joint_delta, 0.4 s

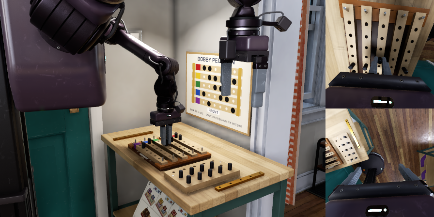R joints -41 134 58 123 -77 30 161, 399 -193 1131, 0 0 -100, 0 -100 0, 110. L joints 90 64 -119 112 -62 -11 -120, 388 292 864, 1 0 -100, -97 -25 -1, 12. Torso joints 788. Base. Camera 69 -727 1252, 28 93 -24, 96 -29 -1

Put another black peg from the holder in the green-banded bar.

R500500500499500500500500 L495497499497505497499511 B500500500
